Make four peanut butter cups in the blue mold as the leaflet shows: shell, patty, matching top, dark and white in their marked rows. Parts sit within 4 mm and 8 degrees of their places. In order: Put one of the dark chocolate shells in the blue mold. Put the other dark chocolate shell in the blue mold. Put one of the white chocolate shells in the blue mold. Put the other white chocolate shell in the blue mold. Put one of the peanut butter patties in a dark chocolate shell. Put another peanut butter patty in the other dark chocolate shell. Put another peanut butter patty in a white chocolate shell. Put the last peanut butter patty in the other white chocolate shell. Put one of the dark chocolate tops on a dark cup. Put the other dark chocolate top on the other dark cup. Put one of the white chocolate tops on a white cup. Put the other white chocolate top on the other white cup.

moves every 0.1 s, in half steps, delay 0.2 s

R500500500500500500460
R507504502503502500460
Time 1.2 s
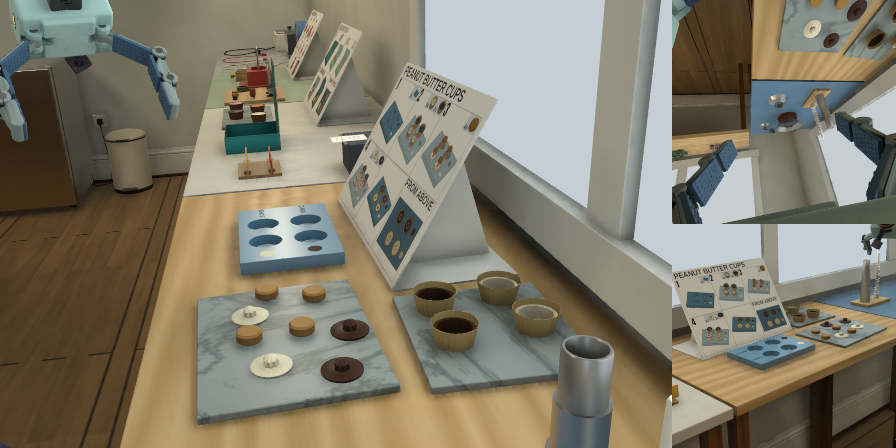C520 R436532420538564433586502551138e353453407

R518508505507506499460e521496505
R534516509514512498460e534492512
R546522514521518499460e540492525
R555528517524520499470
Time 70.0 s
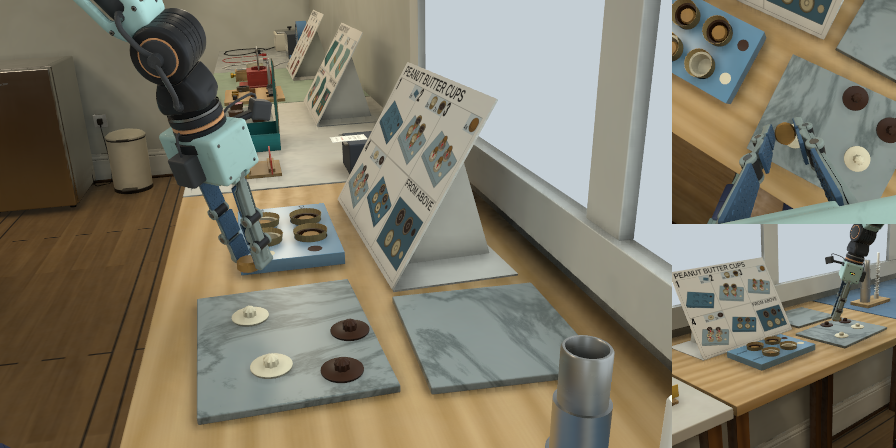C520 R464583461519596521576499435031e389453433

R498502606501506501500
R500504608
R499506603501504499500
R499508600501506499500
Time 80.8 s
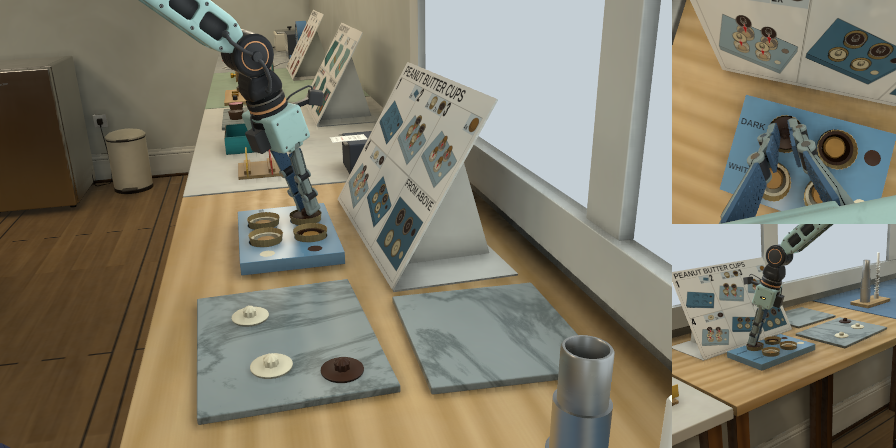C520 R480594531525595520560501420016e400477478

R500500500500500500510
R500500500500500500507
hold
hold
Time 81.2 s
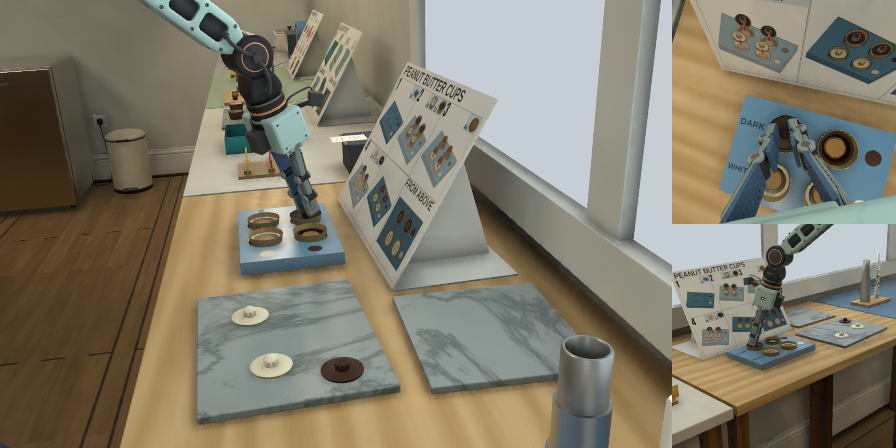C520 R480595531525595520560501420022e400477478

R500498500
R500480500
R500460494499500499500
R502448468499504499500
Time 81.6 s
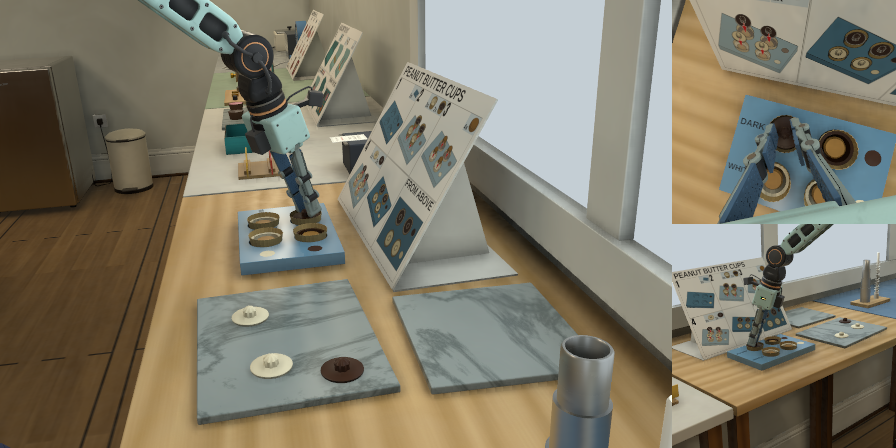C520 R480593531525595520560501420023e400476477

R506446439500510500500
R509462414500512500500
R513480397499514501500
R512494390499516501500
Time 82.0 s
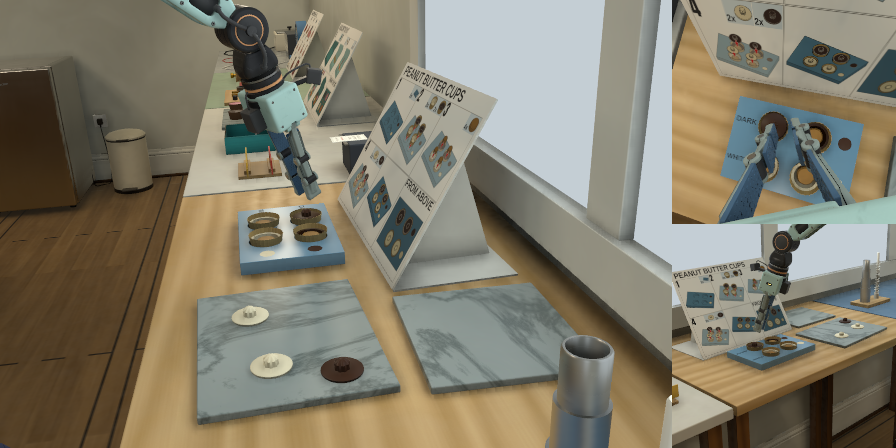C520 R481582519528594518555500417023e396469469

R511496393500516500500
R511498393500516500500
R512500390499516501500
R511502393499514501500
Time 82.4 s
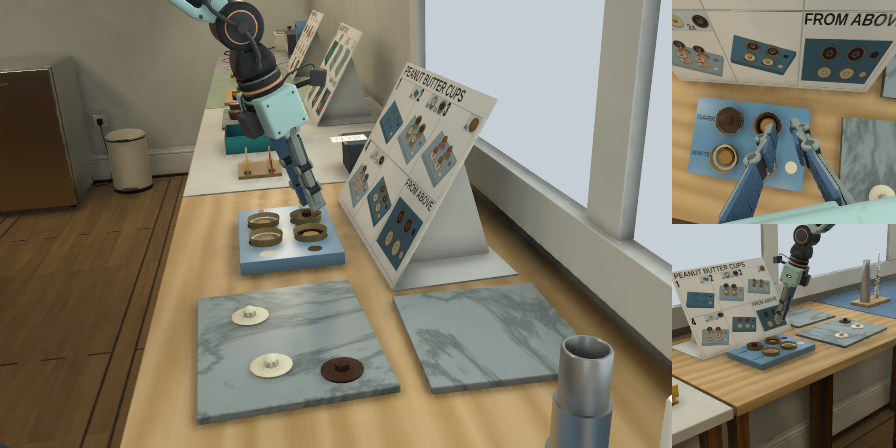C520 R484581495529594515545500410023e396462458

R513502391499516501500
R513502391500516500500e502490470
R511504393500516500500e505492473
R511506393499516501500e509494469
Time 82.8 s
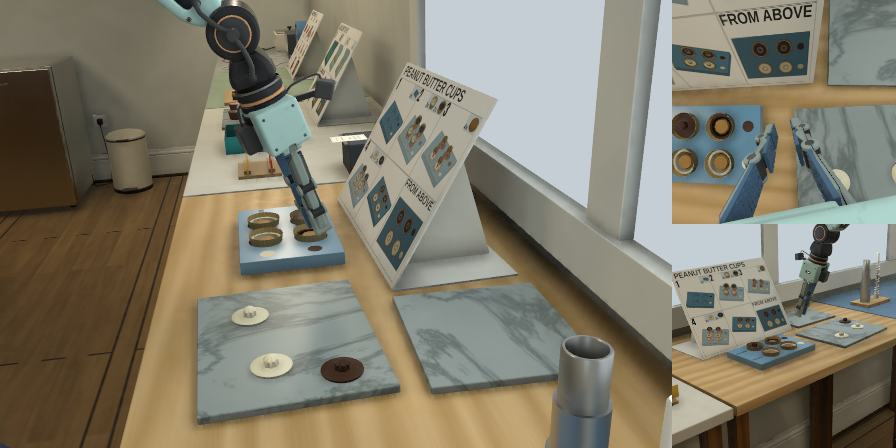C520 R486581470530595511534500406023e396459450

R514508390497516500500
R514508390499516499500
R511508393500514500500
R511510393499514501500
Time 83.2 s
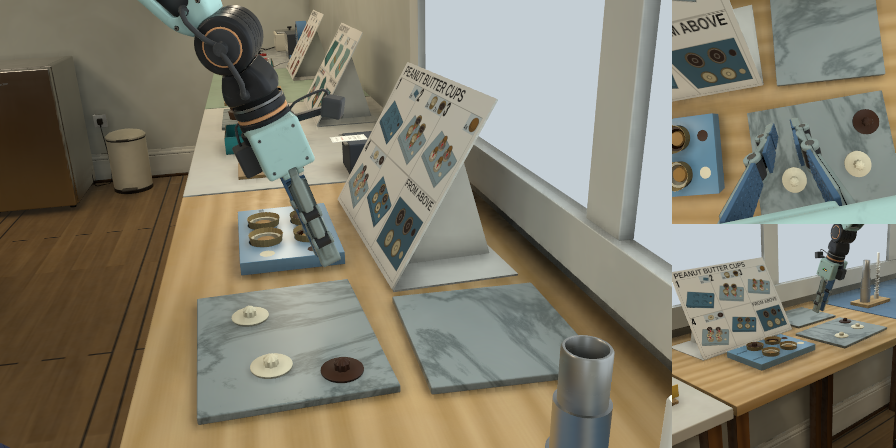C520 R489582446532595507522500402023e399458442

R513510394499516501500
R511510407499514499500
R508508421499512499500
R506506442
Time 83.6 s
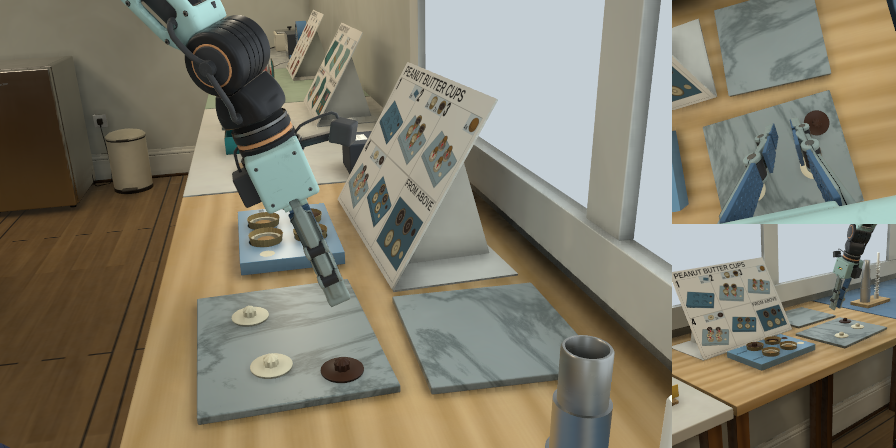C520 R491585424532595504512500401023e404459435

R505504462499506501500
R503502480
hold
R500500500499500499500
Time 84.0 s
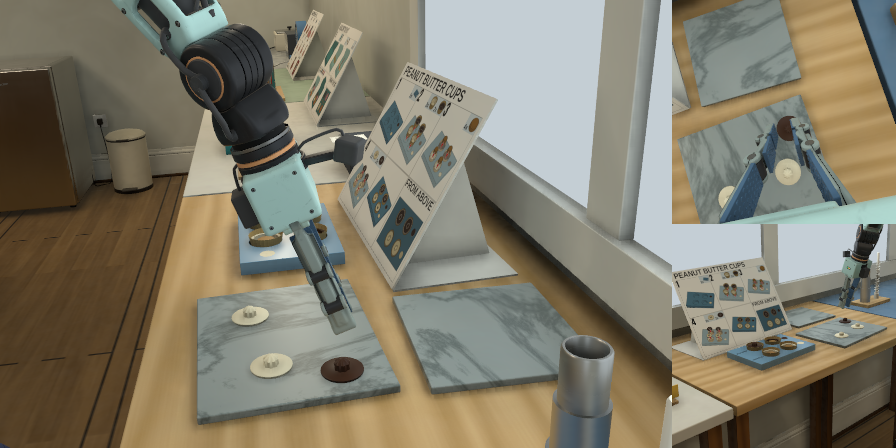C520 R492586414532595502507500400023e407460433

hold
hold
R501516501501500499508
R503532500
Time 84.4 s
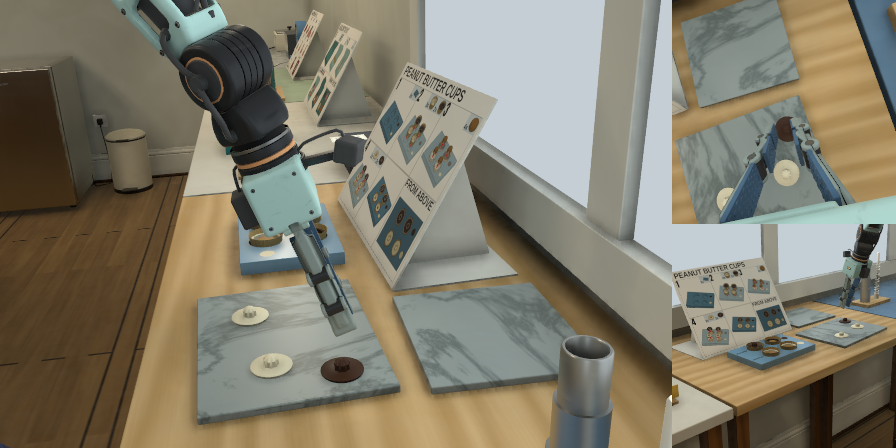C520 R492586414532595502507500400023e407459433

R503540497
R501538499
R500534500
R500528500
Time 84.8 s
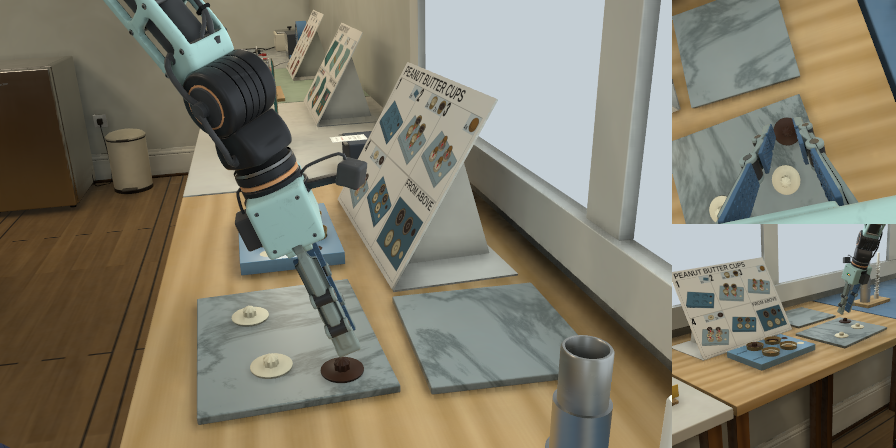C520 R492593414533595502507500400031e412462432

R500520500
R500514500
R500508500
hold
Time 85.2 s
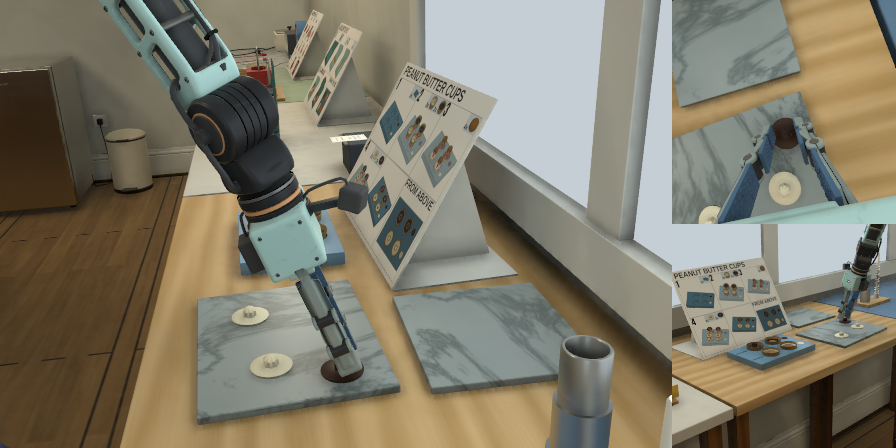C520 R492598414533595502507500400031e415464431

hold
R500500500500500500482
hold
hold
hold
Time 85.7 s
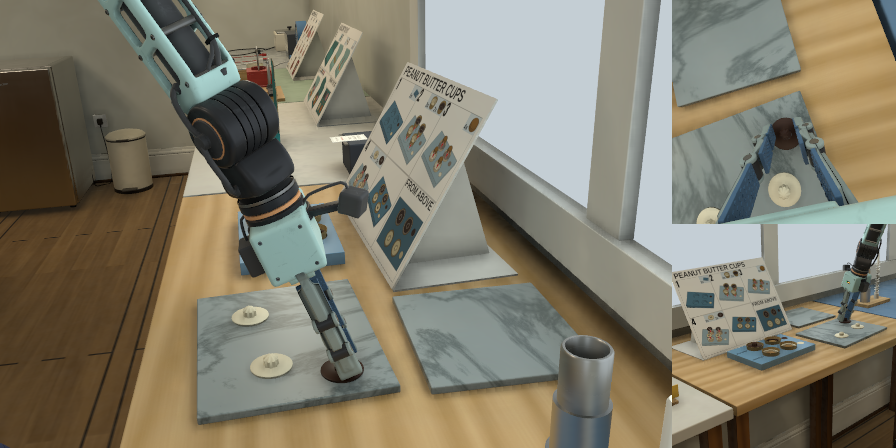C520 R492599414533595502507500400024e416464430

hold
hold
R500500500500500500497
R500500500500500500497
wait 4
R500480500
R498460504
R497444523500496500500
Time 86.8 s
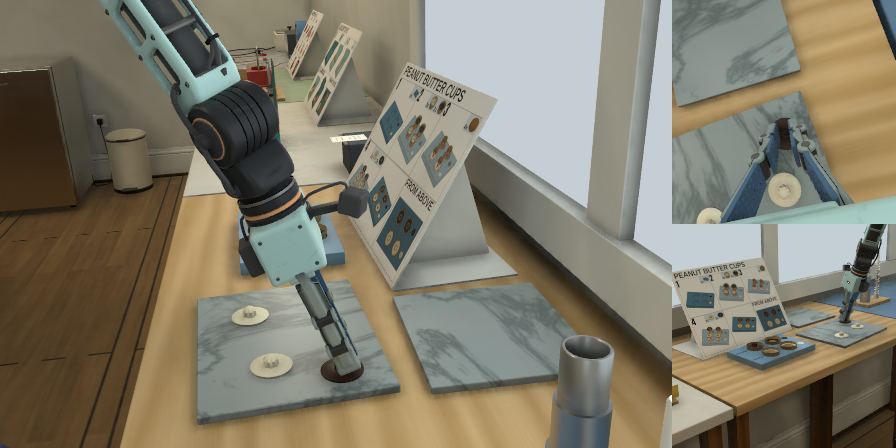C520 R492598414532595502507500400016e414463431

R495438544500494500500
R491450569499492501500e455482534
R489470590499488501500e465490536
R489484602500486500500e472494532
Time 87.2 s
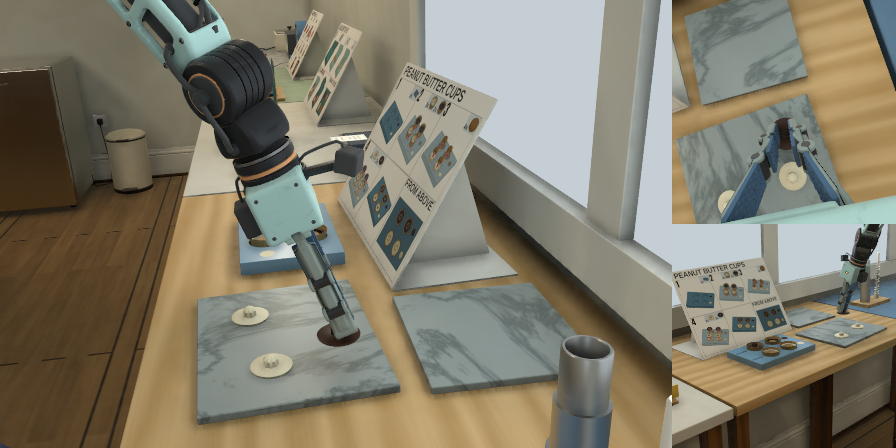C520 R492586421533594503510500400016e404459436

R487492600500486500500
R489494604501486501500
R489496604501484501500
R489496604500484500500
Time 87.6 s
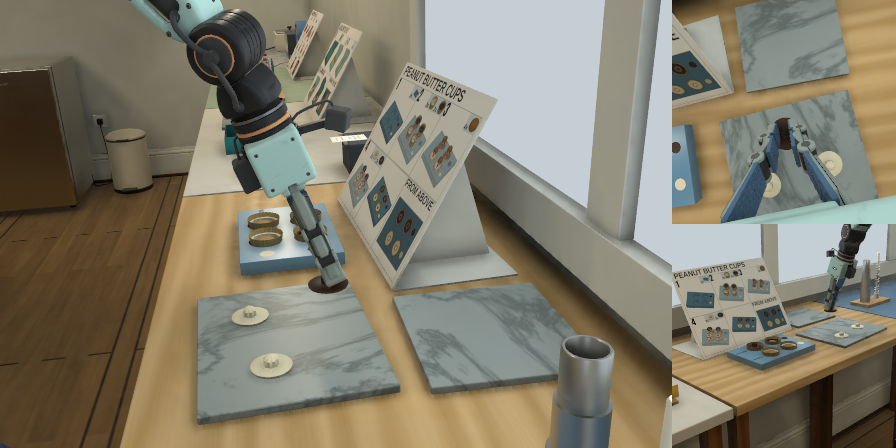C520 R489582443532595506520500402016e399458443

R487498606500486500500
R487502606500486500500
R489502604501484499500
R489502602503486500500
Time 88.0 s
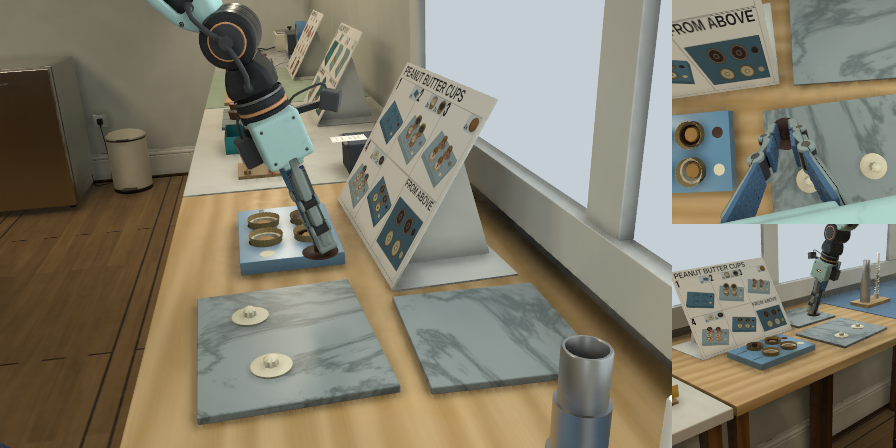C520 R487582467531595509531499405016e397459450

R487504606501486501500
R487506603500486500500e497520547
R487506600501484499500e496522545
R491506586501486499500e499520537
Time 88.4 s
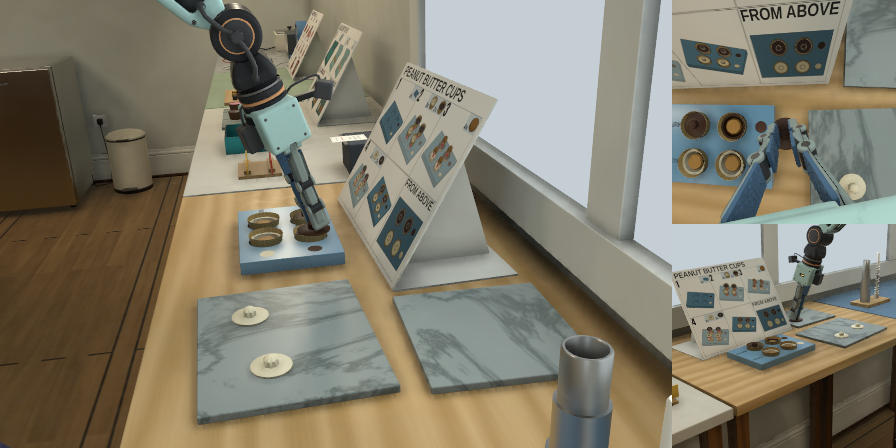C520 R484583490529595513541500409016e396463459

R492506573500490500500e503518530
R494504555500492500500e504514521
R498502535
R498500518503498500500
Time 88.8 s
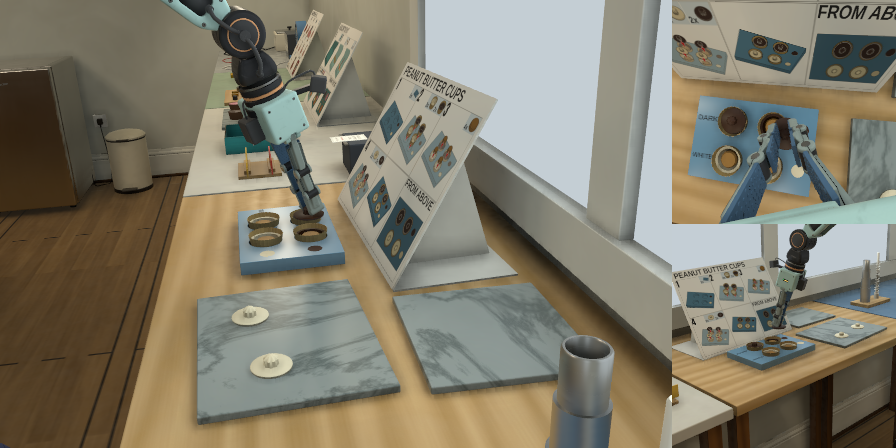C520 R482584508528595515549499413016e396467467

hold
hold
hold
hold
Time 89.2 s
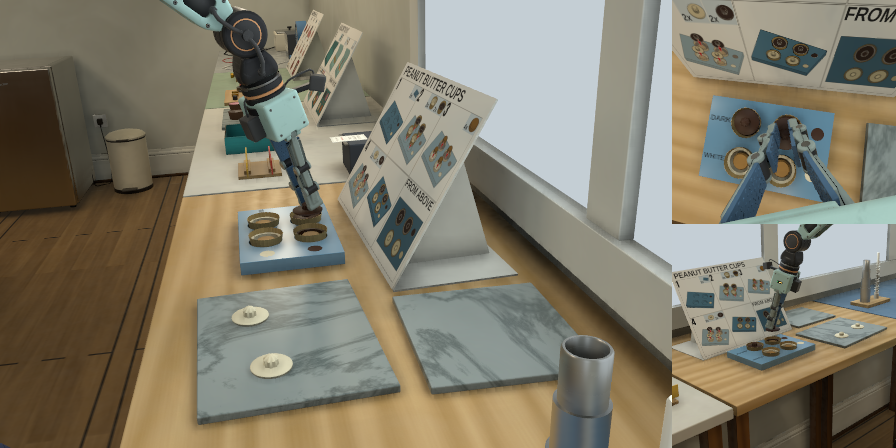C520 R482585511528595516551500414016e397468467

R501514499
R503528500
R503532500
R501526501
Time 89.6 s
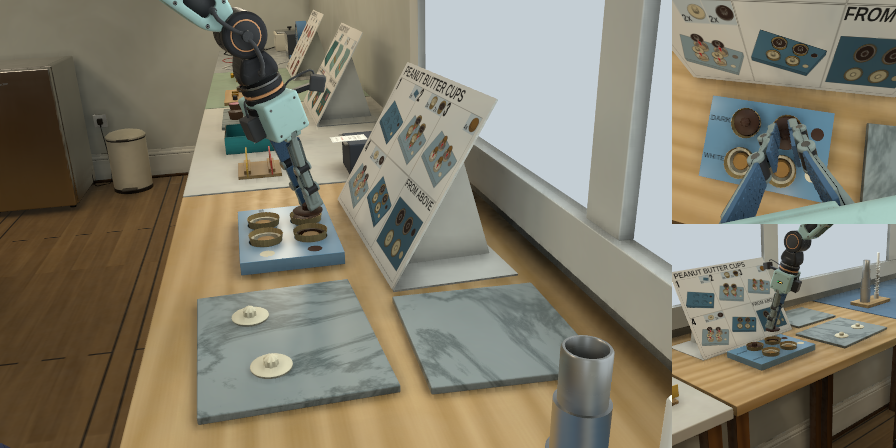C520 R482587511528595517551500414016e398469468

R500524500
R500522500
R500514500
R500510500
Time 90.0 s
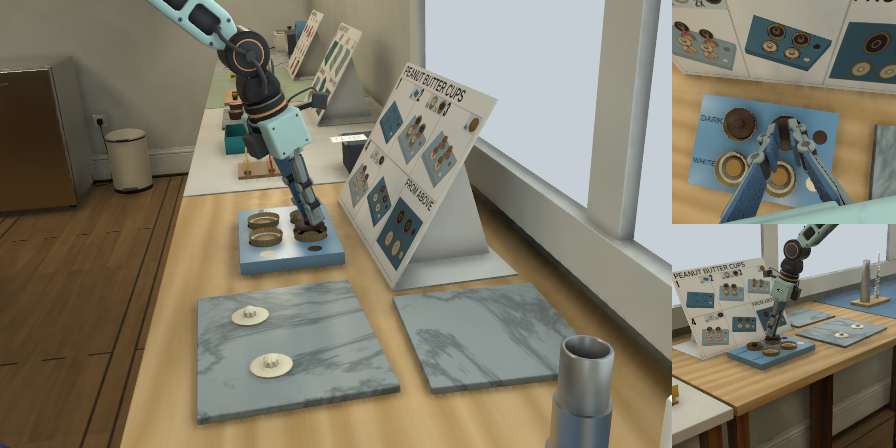C520 R482593511528595516551500414016e400471470

hold
hold
hold
R500500500499500499508
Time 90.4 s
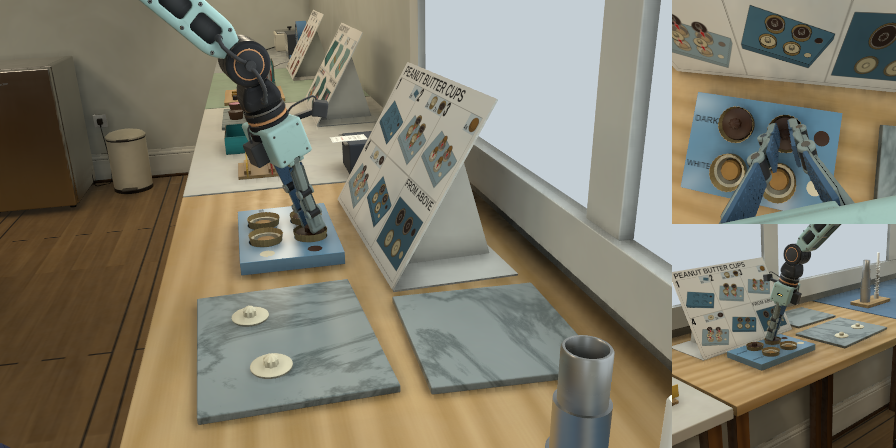C520 R482595511528595517551500414016e401471470

hold
hold
hold
R500496500
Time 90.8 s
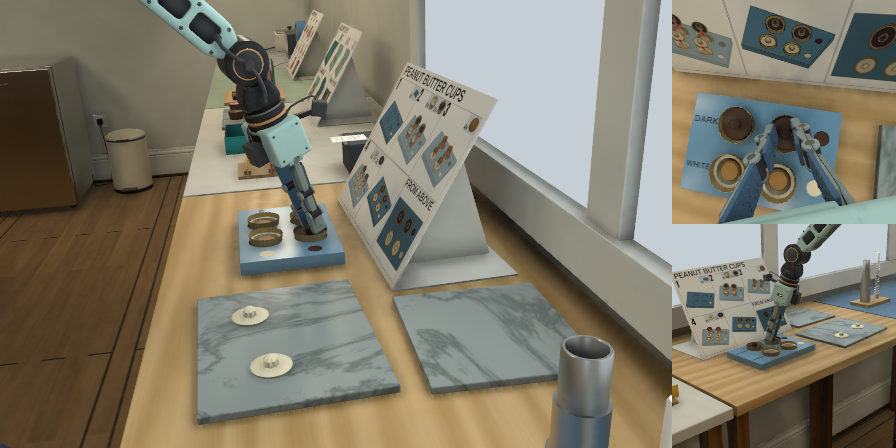C520 R482595511528595516551499414024e400471471

R500480500
R499462496
R492448477
R484444451
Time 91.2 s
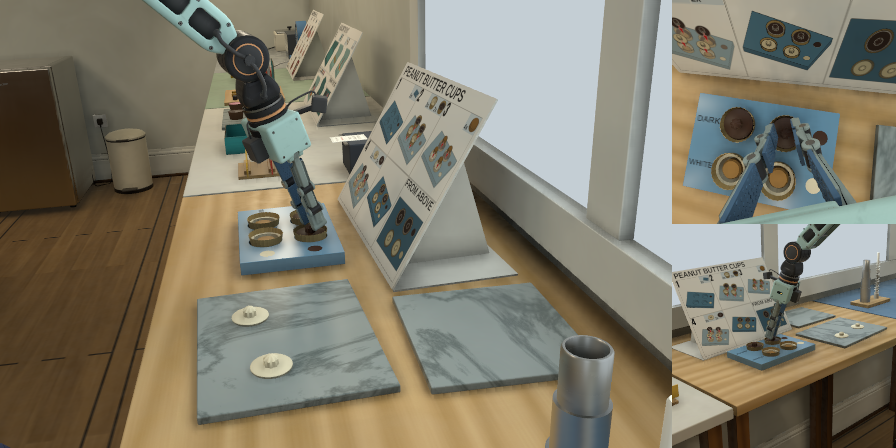C520 R482590511528595516551499414024e399469469

R477460423500502503500
R472482406500504503500
R470498399499504501500
R467502399499504501500
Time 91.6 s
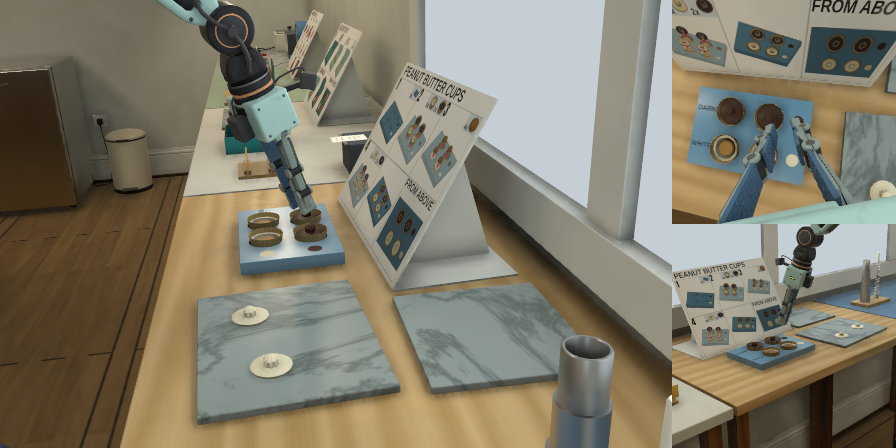C520 R478581496528595516550500413024e393461457

R469504400497504503500
R469508397497504503500
R470512402499504501500
R470514402500504503500
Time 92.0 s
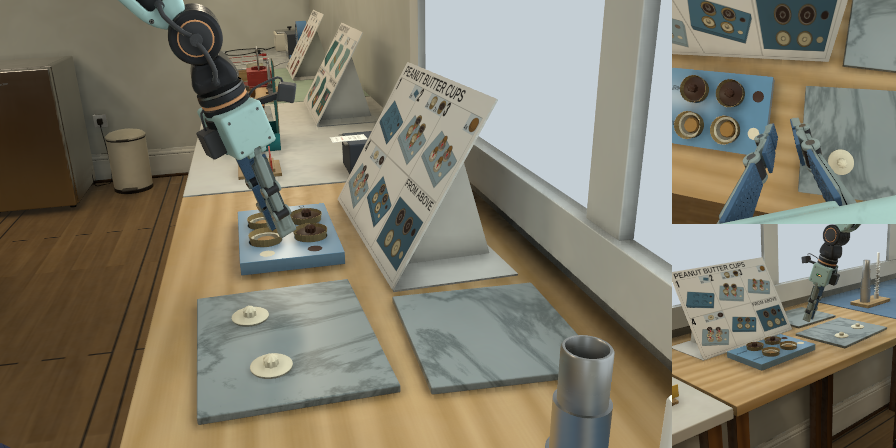C520 R470582473528595515547500412024e389455443

R473512413498504504500
R479512429
R484510449
R491506464497502500500
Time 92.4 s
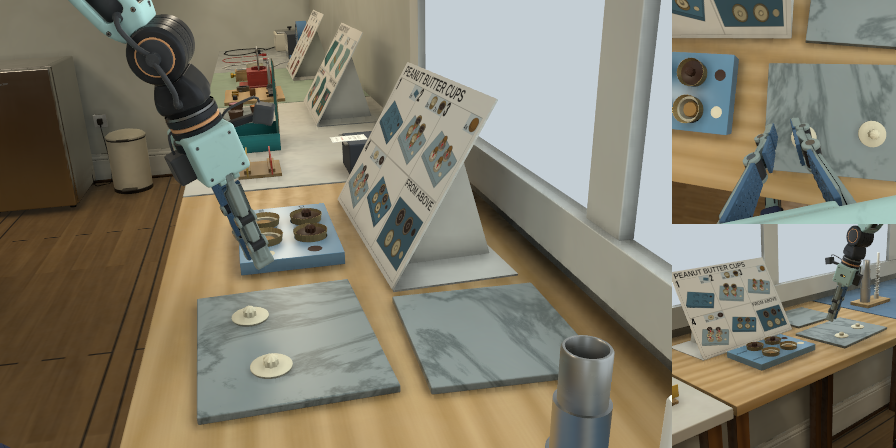C520 R464585454527595514545500411024e386453434

R495504483
hold
hold
hold
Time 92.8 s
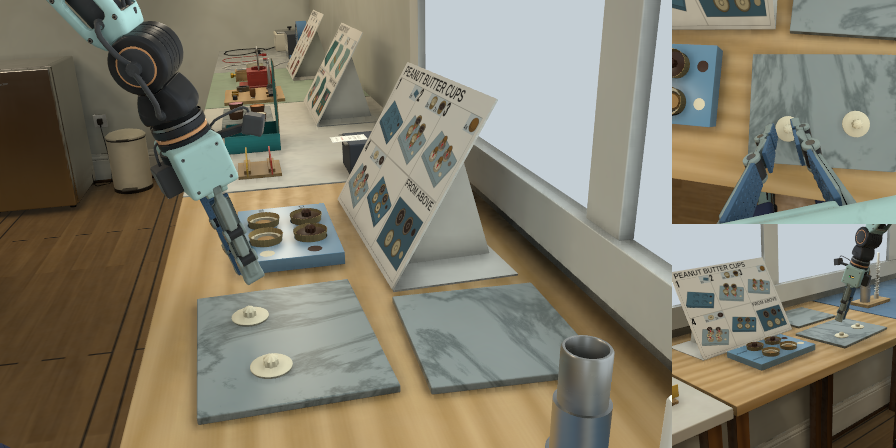C520 R463585449527595513544499410024e385452432

R503516500501500501507
R504532499
R504540499
R501538499
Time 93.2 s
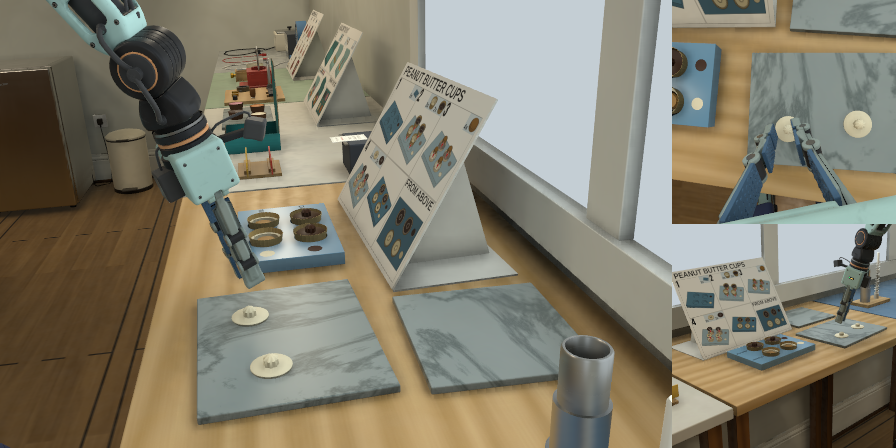C520 R463589449526596513544500410031e389453434

R501532499
R501526501
R499520501
R500514500
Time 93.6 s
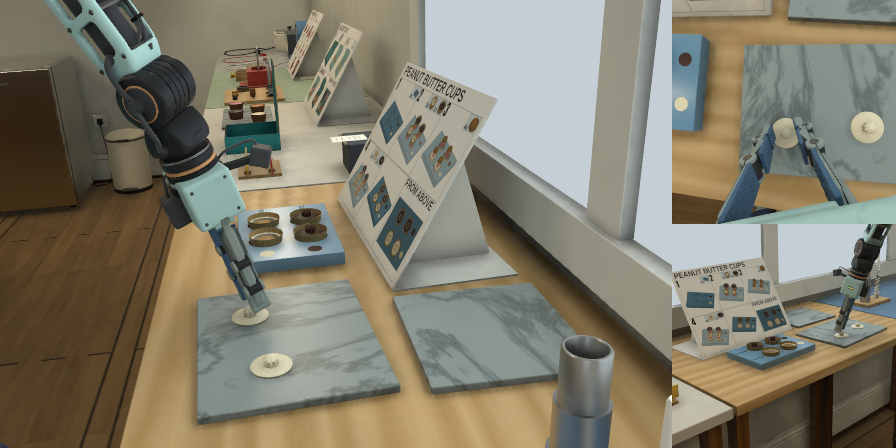C520 R463596449526596513544500410031e396456436

hold
R500502500
hold
hold
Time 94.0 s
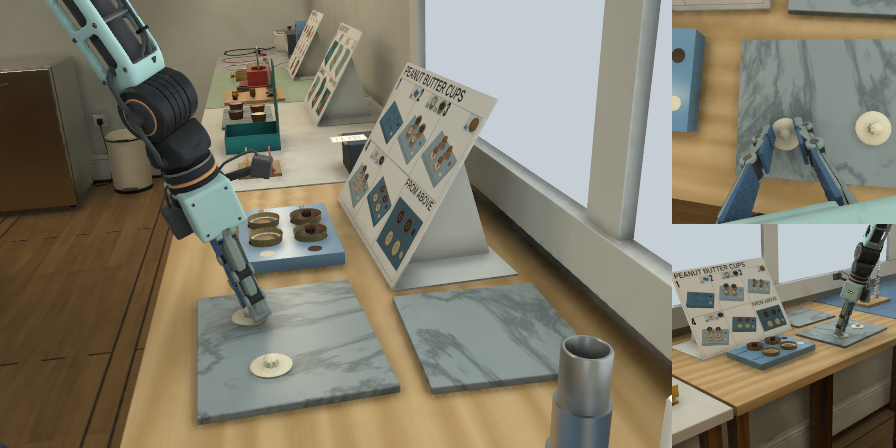C520 R463598449526596513544500410031e398456436

R500500500500500500482
hold
hold
hold
hold
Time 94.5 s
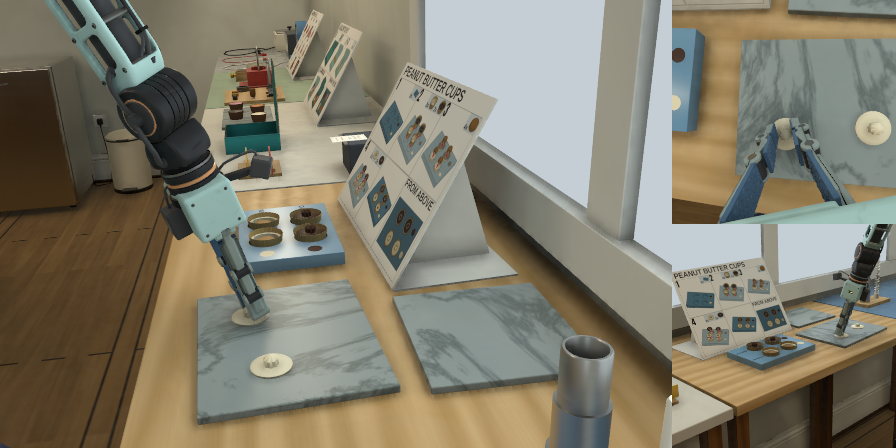C520 R463598449526596513544500410016e398456436

hold
R500482500500502500496
R500464503500500500500
R498446516
R498436532499496501500
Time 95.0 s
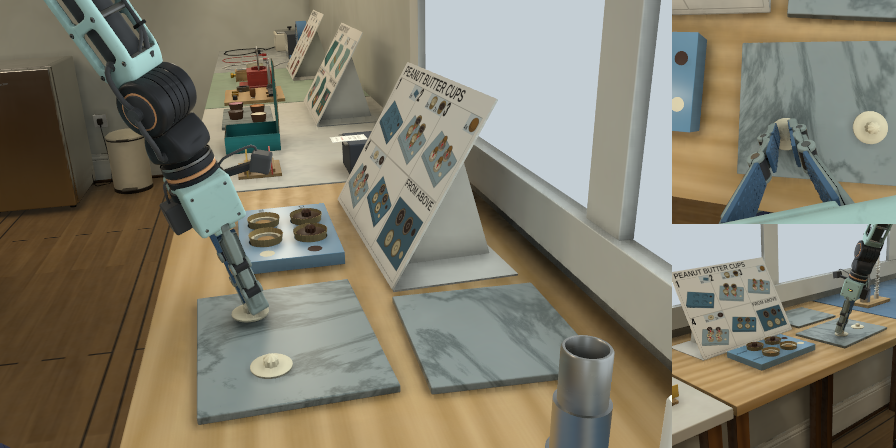C520 R463594449526596513544500410016e394455436

R496448559499494501500
R498468582500492500500e478498521
R497484596500490500500
R496490600500488500500
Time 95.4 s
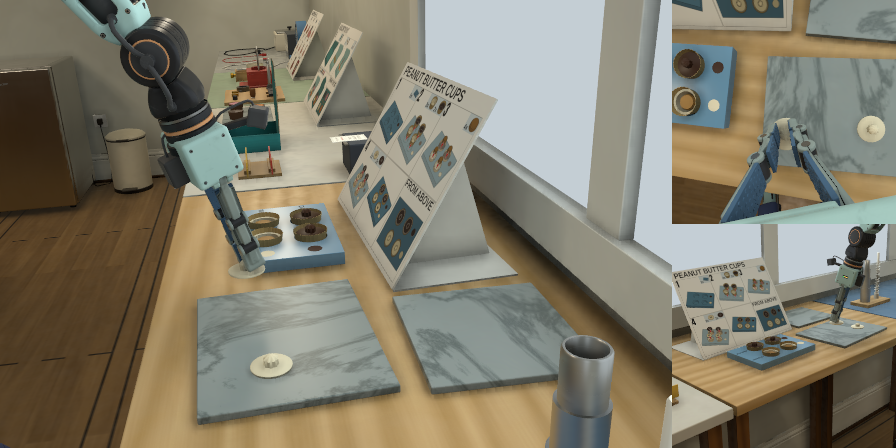C520 R463583461526596514548500412016e385453437

R497492599500488500500
R496494600501488499500
R497498599501488499500
R497500599503488500500
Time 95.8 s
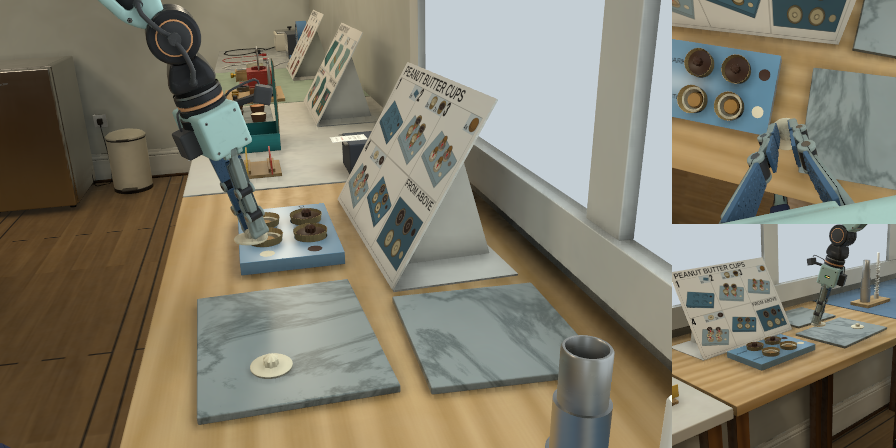C520 R463582484524596515555499417016e385455446

R496502600503488500500
R497504599501490499500
R496504598500490500500
R496506595501488499500
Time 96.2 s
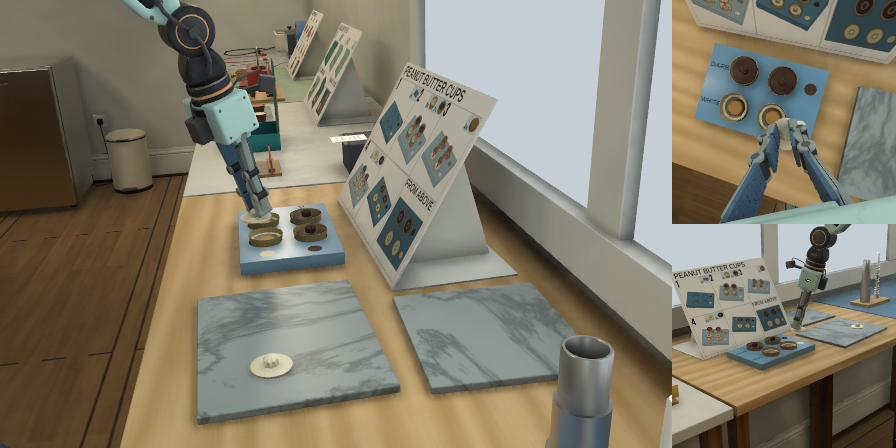C520 R462582506523596518562499422016e387459457

R496506583503490500500
R498506565503492500500
R500504550e501518530
R501504533501496499500
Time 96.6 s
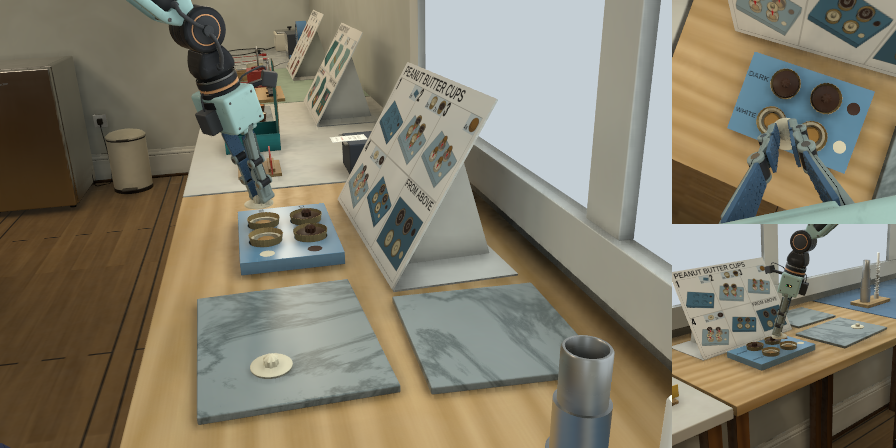C520 R461584524521596519568500427016e389465467

R500500517
hold
R500500500
hold
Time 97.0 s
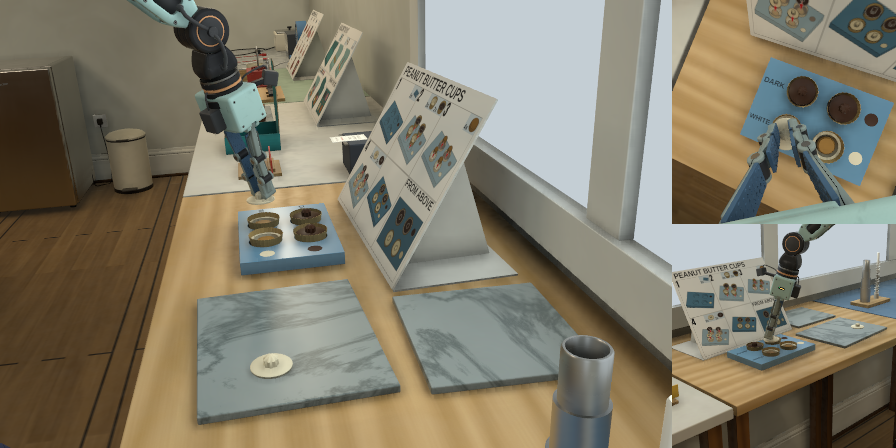C520 R461584529521596520569500428016e389466470

R500502500
R500512500
R499526501
R500532503
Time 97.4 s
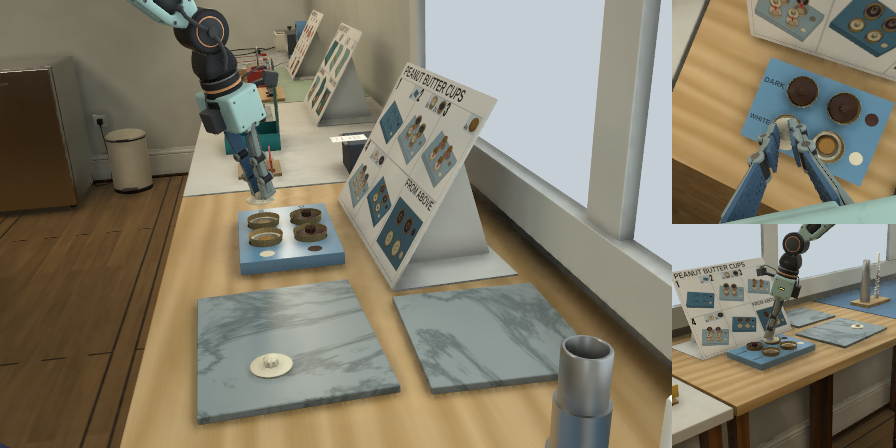C520 R461585529521596520569500428016e389467470

R500528500
R501524499
R500520500
R499516501
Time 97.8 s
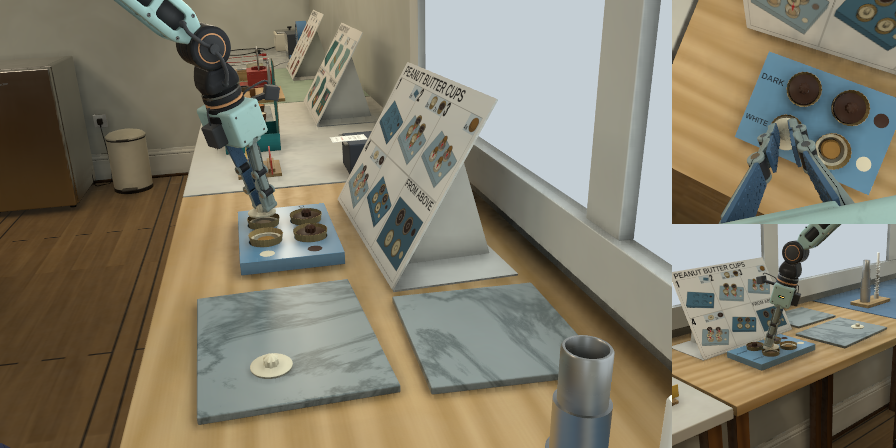C520 R461592529521596520569500428016e391469472

R500512500
hold
hold
hold
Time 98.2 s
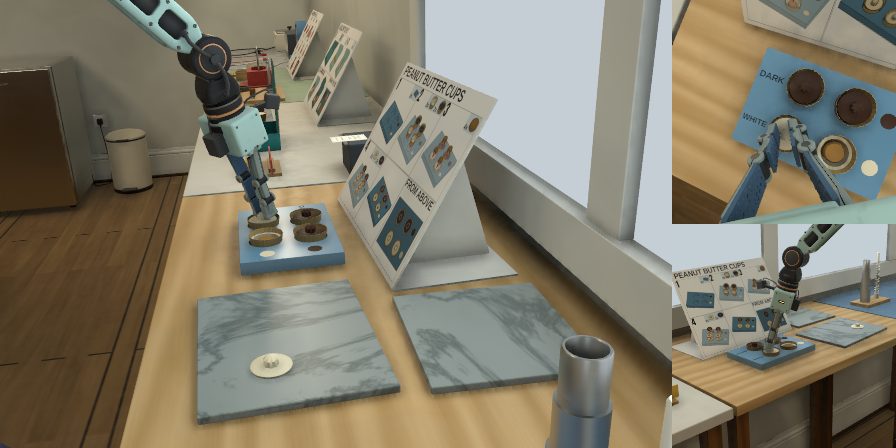C520 R461595529521596520569500428016e392470473

R500500500499500501510
R500500500499500501507
hold
hold
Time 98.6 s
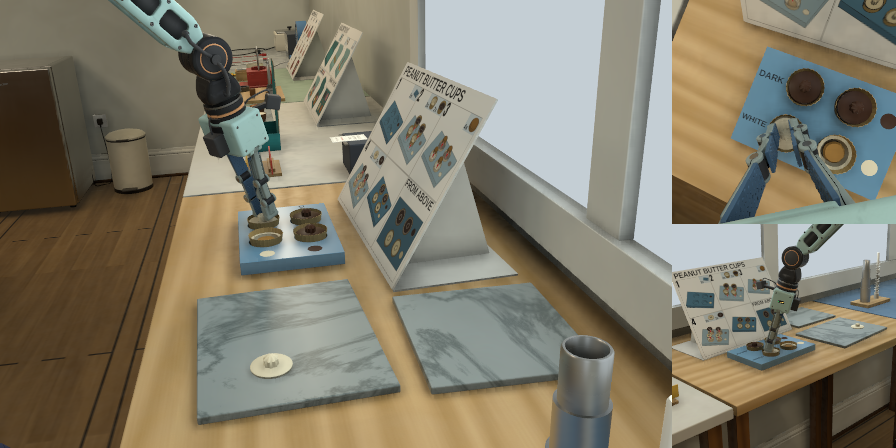C520 R461595529521596520569500428026e392470474

R500496500
R500482500
R500464494
R502448473500504500500
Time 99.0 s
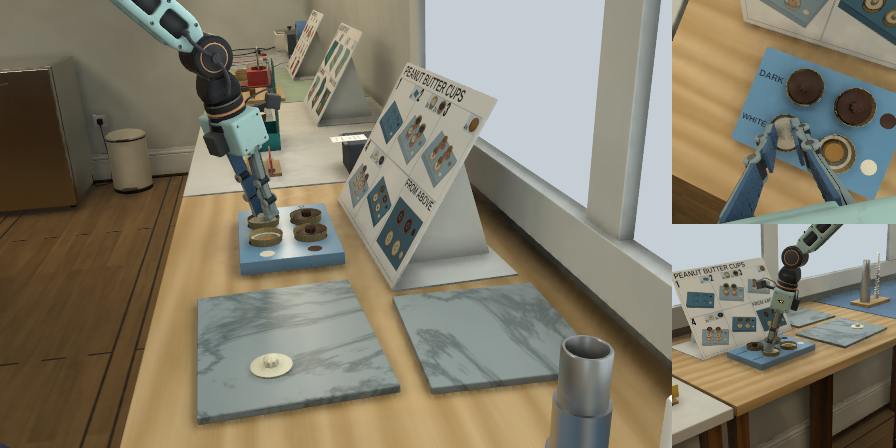C520 R461593529521596520569500428023e391469473

R504444446500508500500
R507460420500512500500
R510482403500516500500
R513492394499518501500
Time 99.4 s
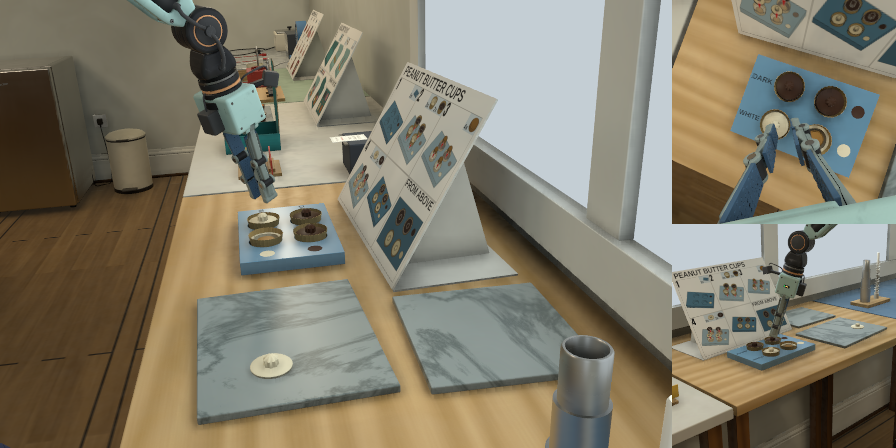C520 R462582518522596519565500424023e388462463

R511496396499518501500
R511498396499516501500
R511500396500516500500
R511502396500518500500
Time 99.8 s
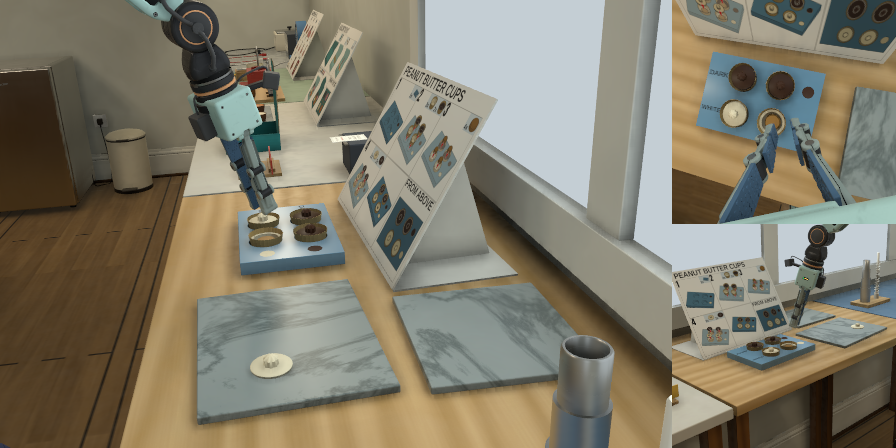C520 R465581495524596516554500416023e387457452

R510502394499518501500
R511502396499518501500
R511504396499518501500
R511506396497516500500
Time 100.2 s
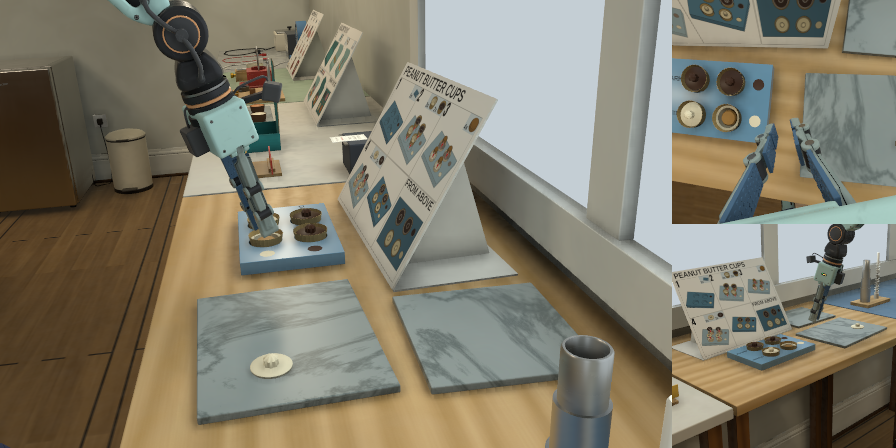C520 R467581472526596513543501410023e386454442

R513508397497516500500
R513508397500518500500
R511510396500518500500
R511510396497518500500
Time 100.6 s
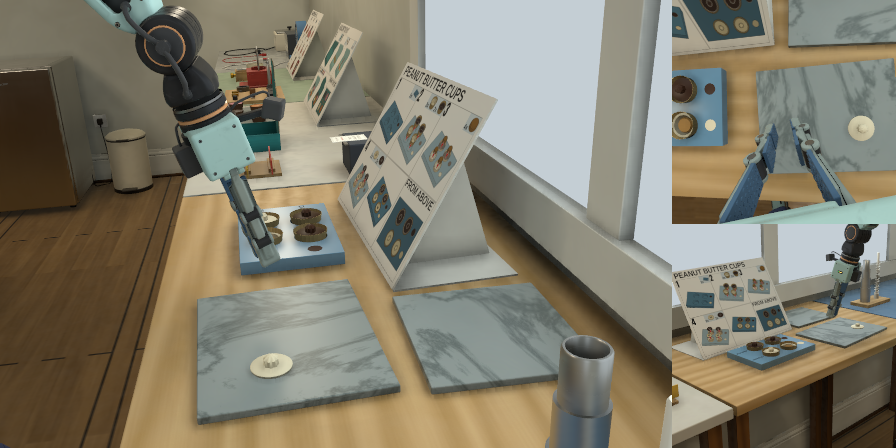C520 R469582449527596510531501405023e387453435

R511510401497516500500e517504495
R511510410499514501500
R509508425500512500500
R507506446499510499500
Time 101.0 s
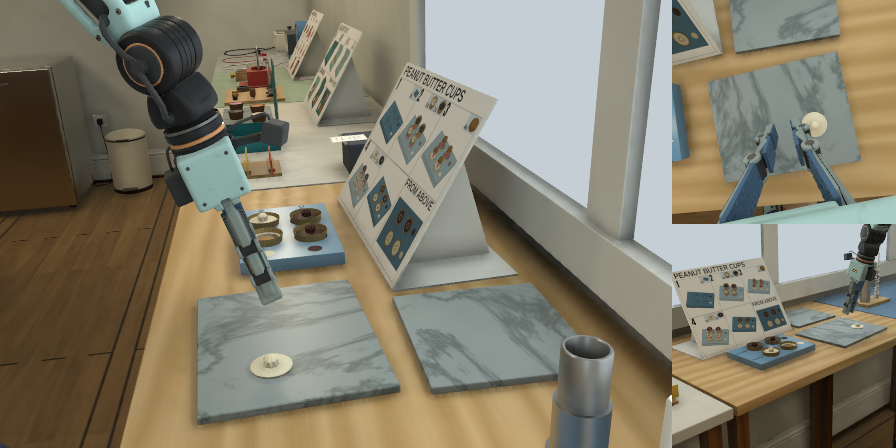C520 R471584426528596506519501402023e390453433

R504506463497506500500
R503504483
R502500496500502500500
hold
